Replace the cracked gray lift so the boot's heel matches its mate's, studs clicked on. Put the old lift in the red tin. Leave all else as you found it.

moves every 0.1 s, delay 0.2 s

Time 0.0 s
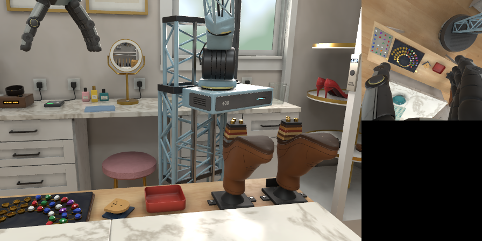C514 R419501462500600500582500558152t500408676i530590678m500590678r470590678e525409500

hold
Ri500503499r500503499
Ri500513494r500513494
Ri500520490r500520490
Ri500527483r500527483
Ri500521485r500521485
Ri500513490r500513490
Ri500507494r500507494
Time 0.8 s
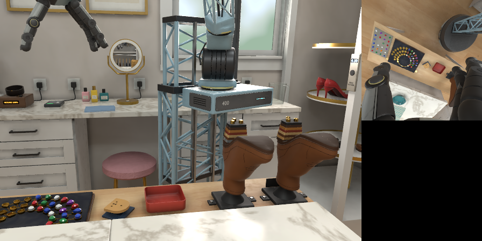C514 R419501462500600500582500558152t500407676i530611668m500590678r470611668e525409500

hold
hold
R503495500t500504500m500497500
R508487499500499500500t500507500m500493500
R519482497t500510500m500490500
R533484495500498500500t500510499m500490499
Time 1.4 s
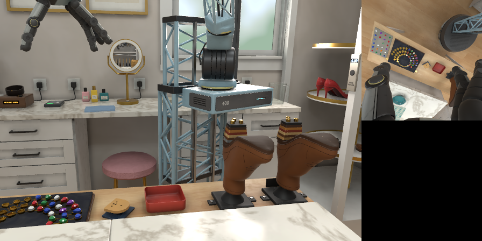C514 R419501462500600500582500558152t500408676i530625657m500590678r470625657e526409501

R544491494500497500500t500509499m500490499
R549497493500496500500t500508500m500490500
R545501494t500507500m500490500
R538504495501497499500t500506500m500490500
R532505495t500507500m500489500
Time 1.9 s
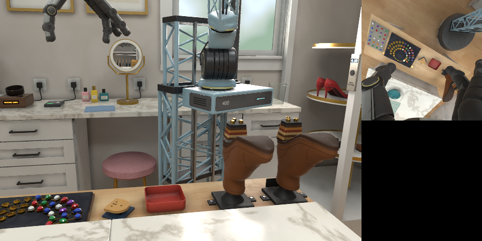C514 R435495459499600500579501561126t500423676i530625657m500573678r470625657e536403512

R531505495500497499500t500507500m500489500e516496512
R532505495t500508499m500489500e521498507
R533506495500497500500t500509500m500489500e524500503
R533508495500497500500t500509500m500489497e525501502
R534508495500497499500t500509500m500488492e525501502
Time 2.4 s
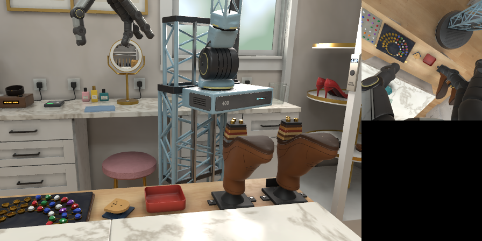C514 R453497457500600500576500564100t500433676i530625657m500556678r470625657e545399521

R536509495500497499500t500509500m500489488e525502502
R538510494501496500500t500509500m500490486e526502503
R540511494501496500500t500509499m500491490e529504502
R542512494500496500500t500510495m500496495e539510494
R544513494500496499500t500511489m500497498e550517484
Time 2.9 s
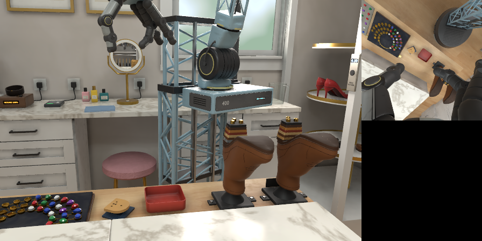C514 R470501454500600500573500569068t500445676i530625657m500537665r470625657e558400523

R546514493500496499500t500511485m500497499e548517488
R547515492500496499500t500510487e537511501
R546516494500495500500t500508492m500499500e527506510
R546517494500495500500t500503502i500498502m500492497r500498502e524505512
R547518493501496499500t500494505i500500501m500500501r500500501e523505511
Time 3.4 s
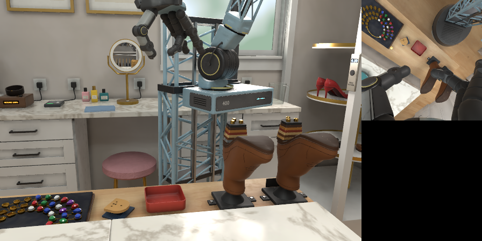C514 R490507451500600500568500573046t500461664i530625657m500531660r470625657e580406520

R547519493500496499500t500497499m500501501
R545519493500496499500t500502497
R546520494500496500500t500505496
R545521493500496500500i500501499r500501499
R545522493500496499500t500503499
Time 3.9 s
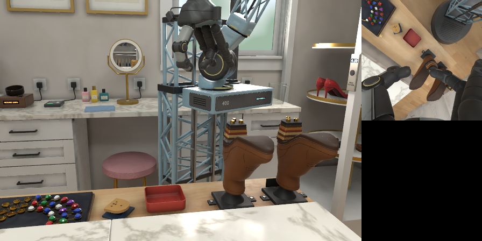C514 R516517448500600500562500578042t500464659i530624658m500529660r470624658e592409526

R543523494500496499500e522511503
R541525493500497499500i500502498r500502498e524514501
R536526495500498500500e526517498
R525524497500498499500e526520494
R514518498e524520491
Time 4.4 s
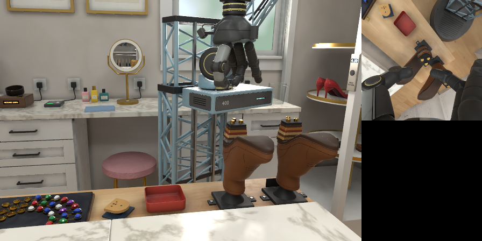C514 R538528445499600500557500582038t500468658i530623659m500529660r470623658e605415528

R505511498499499499500e518517491
R502504499e512511495
hold
hold
hold
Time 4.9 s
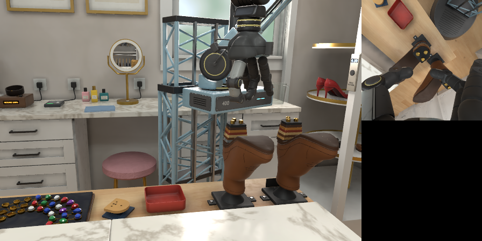C514 R545536444500600500555500583038t500468658i530623659m500529660r470623659e616424525

R499511502t500501500i500502498m500499500r500502498e509510492
R498521504500499500500t500504500m500495500e516519486
R498528504500498500500t500505500e514519484
R498527503m500495500e505511487
R498521503t500503500m500495500
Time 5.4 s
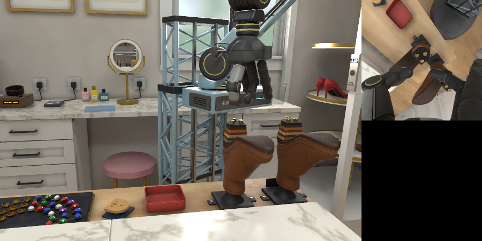C514 R545539444500600500555500583037t500468658i530622659m500529660r470622659e619428522

R500516501t500503500m500495500
R501511500t500503500m500495500
R500509500t500504500m500495500
R499505500t500504500m500495500
Rt500504500m500495500
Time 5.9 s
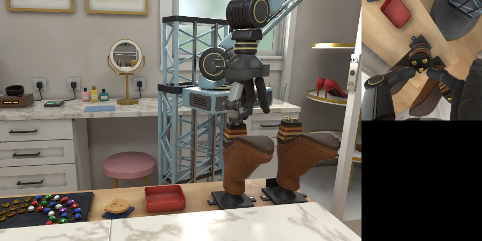C514 R545550446500600500554500584023t500474658i530622660m500520660r470622660e620432517

Rt500504500m500495500
Rt500504500m500495500
Rt500505500m500498500
Rt500505499m500500499
Rt500505499
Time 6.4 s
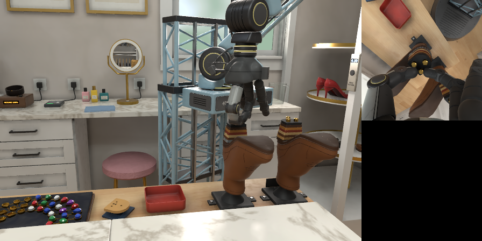C514 R545552446500600500554500584011t500479658i530622660m500513660r470622660e620432517

Rt500504497i500502498m500492496r500502498
Rt500512492i500499501m500478487r500499501
Rt500519486i500496504m500467476r500496504
Rt500519487i500492506m500467475r500492506
Rt500516489i500491507m500471480r500491507
R500499500t500513492i500492506m500476484r500492506
Rt500511493i500492505m500479487r500492505
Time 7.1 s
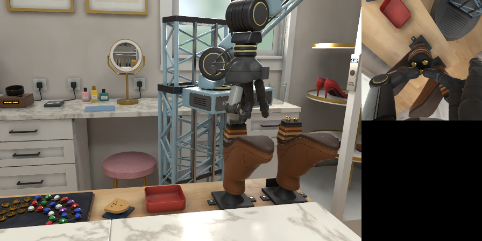C514 R545552446500600500554500584005t500483658i530615665m500512660r470615665e620432517

R500498500i500494504m500480487r500494504
R500497500t500509494i500495503m500483489r500495503
R500496499t500510493i500495503m500481487r500495503
R500496499t500512492i500497502m500478485r500497502
R500496500t500514490i500498501m500475481r500498501
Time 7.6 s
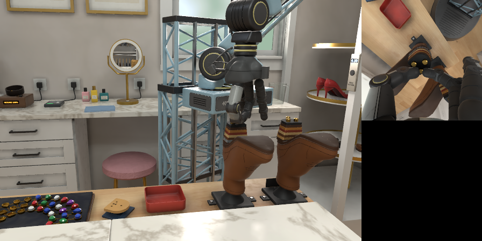C514 R545551446500600500554500584005t500483658i530605672m500511660r470605672e620432517

R500496500t500517489m500472479
R499497500
R499497500t500513491i500497502m500477484r500496502
R500498500t500510493i500495502m500481488r500495502
R500498500t500509494i500498501m500483489r500497501
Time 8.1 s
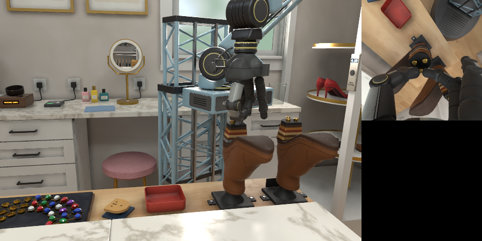C514 R545549445500600500554500584005t500483658i530602674m500511660r470602674e620431518

R500498500r500498501
R500497500i500499500r500497501
R500496500i500499500r500498501
R500495500
R500494500i500498500r500499500
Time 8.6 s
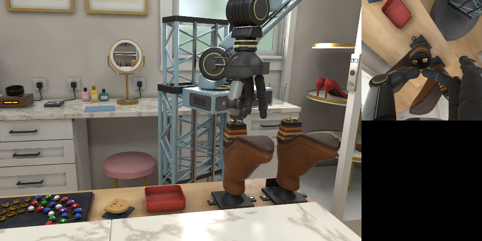C514 R545548445500600500554500584005t500483658i530599675m500511660r470597676e620431518

R500493500
Ri500497501
hold
hold
R495489497501494500500t500508495m500485491
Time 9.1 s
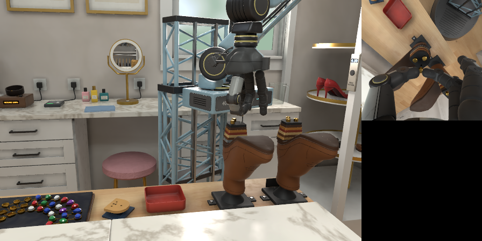C514 R545546446500600500554500584005t500483658i530595676m500511660r470594676e620430520

R488480493501488500500t500506496m500488493
R474480484501480500500m500489493e480492483
R462490478501473499500e479502464
R458502473502469500500e476507453
R458510474502468500500m500488493e468502456
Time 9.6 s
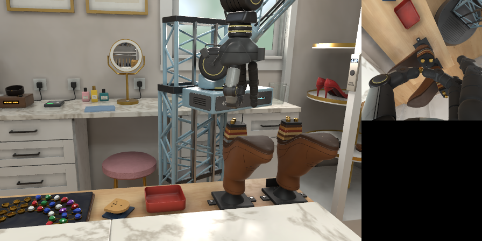C514 R538539442500600501536499593005t500483658i530594676m500511660r470595676e615427518

R461517477502466500500e463498461
R462522477501464500500t500507495m500488492e461499464
R463526477501462501500t500506496m500489493
R464531477501459501500
R465535479501457501500
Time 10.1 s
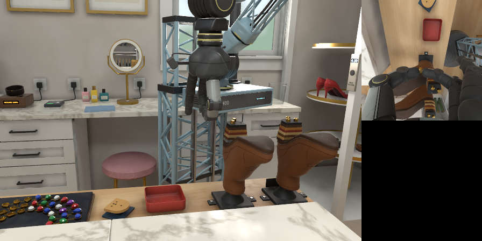C514 R520545430500600505484495599005t500483658i530594676m500511660r470595676e599428496

R467539480501457502500
R470541481501456503500m500490494
R474544483500456503500
R476548485500456502500e470512475
R479551487500457503500e469513476
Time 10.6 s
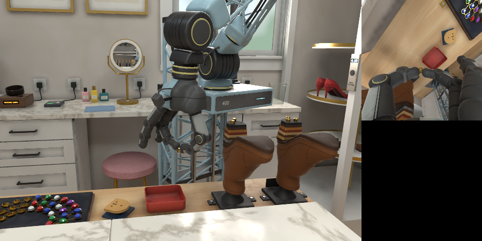C514 R501565419493600506417490555005t500483658i530594676m500511660r470595676e581432479

R483554489499458503500e466513478
R486556492499461503500
R489555495499464502500
R494552496499469502500
R497545498498476501500
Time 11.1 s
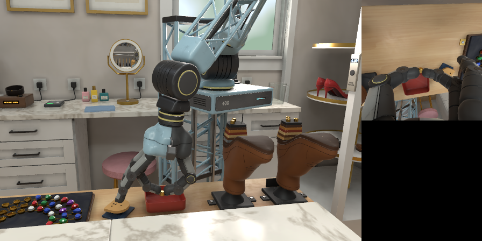C514 R491592413487599500402487487005t500483658i530594676m500511660r470595676e564439467

R499533499498485501500
R500521500498492501500
R502513500
R502508501t500505497m500491495
R500504501t500503498m500495497r500499500
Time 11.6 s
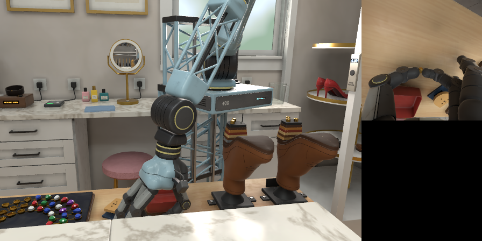C514 R490609412486599494411485458005t500483658i530594676m500511660r470595676e549445460

Rt500502499m500496498r500501500
R500500500i500502499r500502499
hold
Rt500502499m500497498r500501499
Rt500501499i500500501m500499499
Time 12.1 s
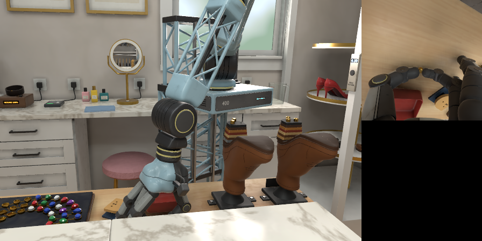C514 R490611412486599493411485458005t500482658i530595676m500511660r470596676e548446459

R500500500500501500500t500499500i500499501m500501500r500499501
R500500500500502500500r500499501
Rm500501500
R500495500500501500500t500497500i500509495m500505500r500509495
R500489501t500494500i500517491m500508500r500517491
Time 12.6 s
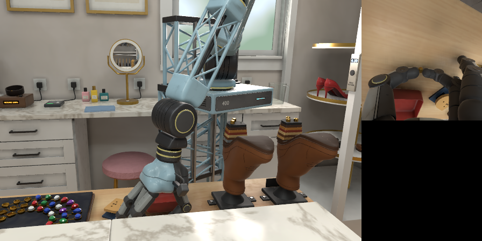C514 R490611412486599494410485459006t500482658i530595676m500511660r470595676e548446459

R500481501500503499500t500491500i500520487m500511500r500517490
R501475501501507499500t500491500i500516489m500510500r500516489
R503464501501513498500t500495500i500513490r500513490
R506454503501519498500t500498500i500509493r500510492
R509446506501524497500r500506495
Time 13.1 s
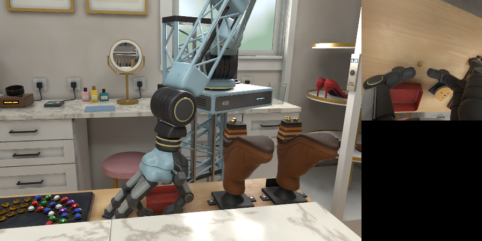C514 R490603412487599495407486465027t500473658i530617663m500523660r470616664e551443462

R512446508501528496500i500503498
R516447510501530495500
R519449513501531495500e528481526
R523451516500530495500e528480529
R526453517500529496500
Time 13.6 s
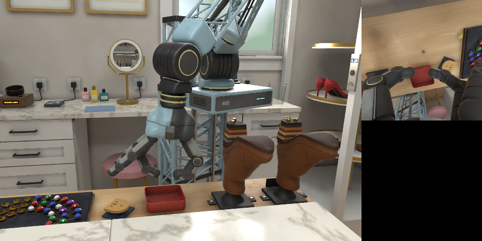C514 R496577416492600500401492510030t500472658i530624658m500525660r470624657e565432473

R529455519499527496500i500502498
R531458521499525497500
R533462523500518497500
R535466523501511498500
R535472523501505499500
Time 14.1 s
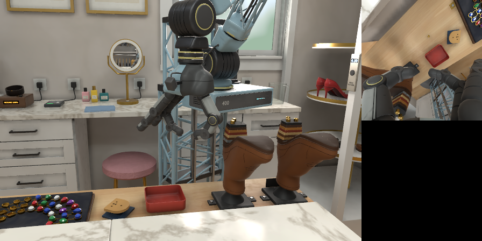C514 R509554425499600499416499554030t500472658i530623659m500525660r470624657e577421491

R536476523
R536480524e501478547
R538486525e484473550
R537492525e472473547
R529502519e475481530
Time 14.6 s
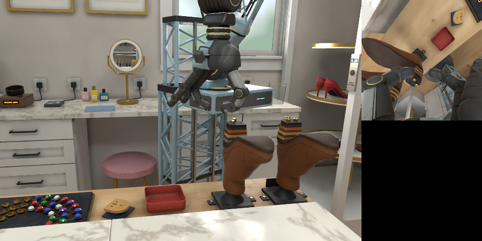C514 R527541437500600500420500560030t500472658i530623659m500525660r470624657e583410514

R519511512e488493511
R509512505
R504506502
hold
hold
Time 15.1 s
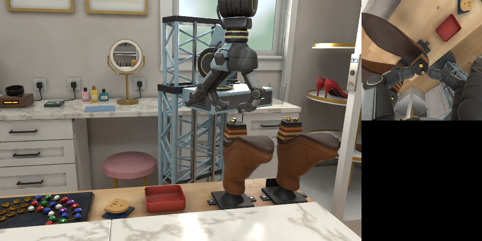C514 R538543444500600500420500560030t500472658i530623659m500525660r470624657e575402527

hold
R501509501t500504500i500502498m500497500
R501516501t500505500m500495500
R500518500
R500513500t500504500m500495500
R499510501m500495500
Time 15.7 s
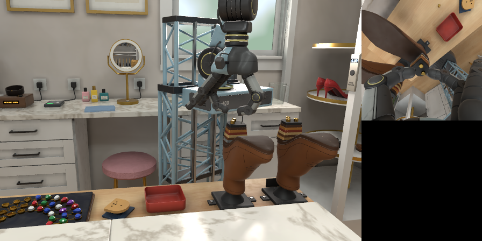C514 R538545445500600500419500559027t500474658i530622659m500524660r470624657e576403525

R500509500t500503500m500495500
R500506499t500503500m500495500
Rt500504500m500495500
Rt500504500m500495501
Rt500504500m500499500
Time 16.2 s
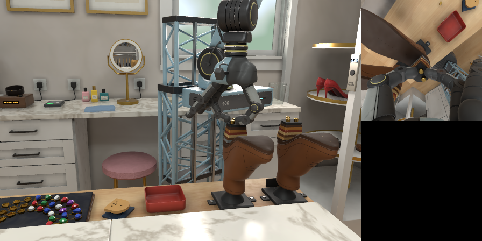C514 R538552444500600500420500559013t500479658i530622660m500516660r470624657e577405521

Rt500500499m500499499
Rt500508495i500501499m500486491r500497503
Rt500516489i500497502m500473481r500493506
Rt500521485i500494505m500467474r500493506
Ri500493505r500492506
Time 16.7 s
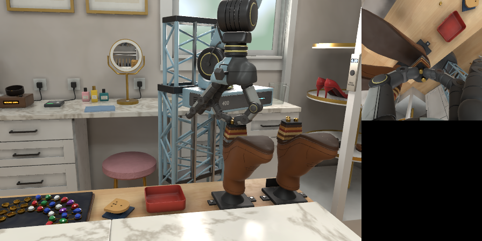C514 R538552444500600500420500559006t500483657i530621660m500512659r470623658e577405521

Rt500522486i500495504m500466474r500492506
R500499500i500496503r500492506
R500498500i500499501m500466473r500492505
R500498500m500465472r500493505
R500497500i500499500r500494503
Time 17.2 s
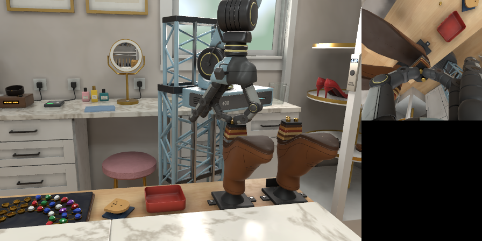C514 R538551444500600500420500559005t500484658i530609670m500512660r470611668e577405521

R501496500
R501496500t500522484i500498501r500499501
R501495500i500494503m500465470r500495502
R500494500r500496502
R500494500i500494503r500499500
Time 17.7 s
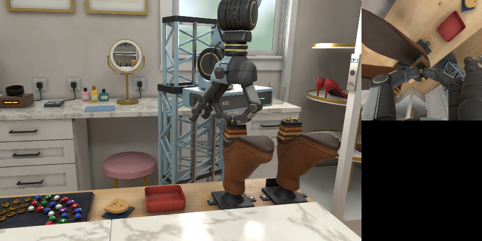C514 R538551444500600500420500559004t500484659i530607670m500511661r470604672e577405521

R500497500i500494503r500498501
hold
R500498501i500496502m500465469
R500498501
R500497500
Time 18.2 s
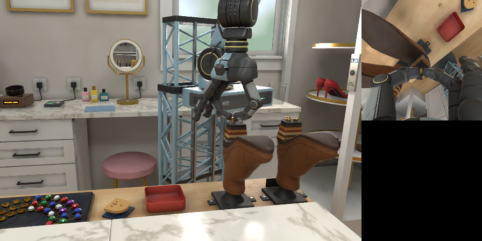C514 R538549444500600500420500559004t500484658i530598675m500511661r470599675e577404523

R500496500t500521484i500498501r500498500
R500495500
R500494500r500498501
R500493500
hold
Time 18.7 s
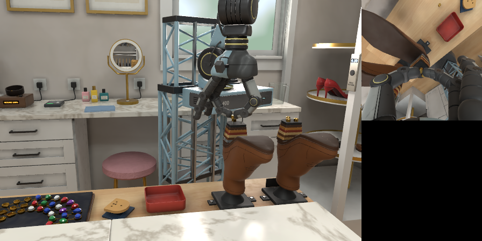C514 R538547444500600500420500559004t500484658i530595676m500511661r470596676e576403524

hold
R500500500
hold
hold
R495492494t500518487i500499500m500468474r500499500
R489485486t500515489i500498500m500472478r500498500
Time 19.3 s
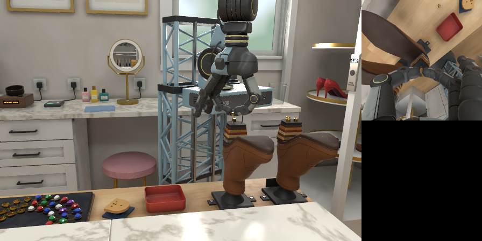C514 R538546444500600500420500559004t500484658i530595677m500511661r470595676e575403526

R480486474t500512492i500498500m500477483r500498501
R473495466t500509494m500481486r500499500
R470506461t500508495i500501500m500483488
R470513461t500508495m500485489r500501500
R470521463499497500500t500507496m500486490
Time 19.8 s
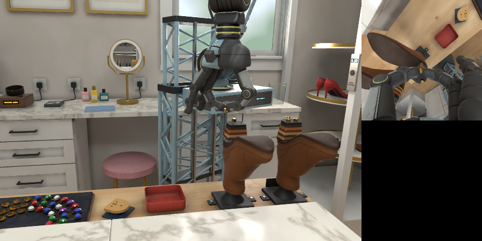C514 R530542433500600501420500559004t500483658i530592677m500511661r470593677e575405519

R471528463499493500500
R473536466500486501500m500487491
R477542470500477503500t500506496
R483548476500470504500
R487551482500465504500
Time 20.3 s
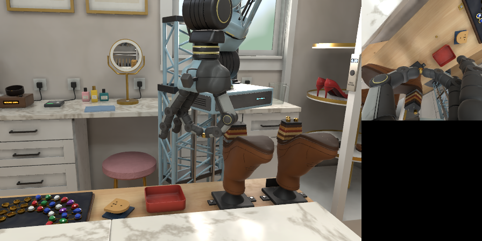C514 R517553417500600501414499551005t500483658i530594677m500511661r470594677e573418493

R491555488500463504500m500488492r500500499
R495556493499462505500
R499557497498462505500i500501500
R501557499497463505500
R501555501497467504500
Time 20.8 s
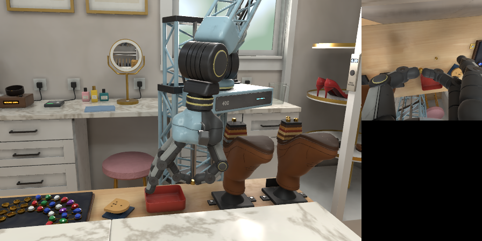C514 R510582408492600500401492489005t500483658i530594677m500511660r470594676e565430475

R501551501498472503500
R501541501498480502500
R501529501498488501500
R501517501498494501500
R501510501
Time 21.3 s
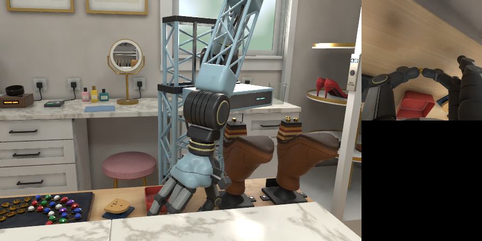C514 R510607408488599493417486445005t500483658i530595677m500511660r470594676e554440465

R501507501
R500503500
hold
hold
hold
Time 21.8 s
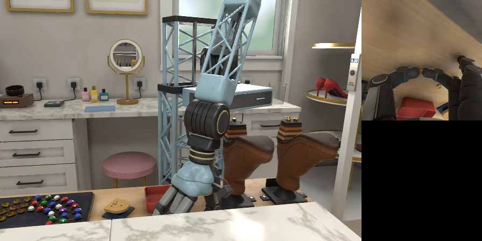C514 R510611408488599491419485443005t500483658i530595677m500511660r470594676e551442462

R501500500500501500500t500503498m500494496
Rt500501500m500499500
R500500500500502500500t500499500m500501500
R500499500
R500494500t500498500m500502500
R500487500t500497500i500507496m500504500r500507497
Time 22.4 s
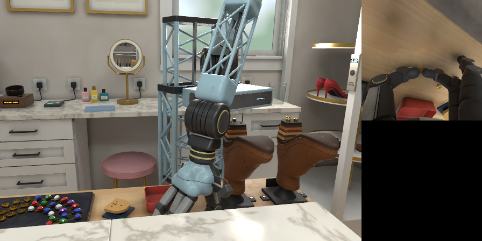C514 R510611408488599491419485444005t500482658i530595677m500511660r470594676e552442462

R499477501500501499500t500494500i500517491m500508500r500518490
R499469500501503499500t500492500i500522486m500510500r500520489
R500457500501505499500t500491500i500519487m500510500r500519487
R501447500501506499500t500494500i500510491m500507500r500512491
R500441500501507498500t500498500i500509492r500509493
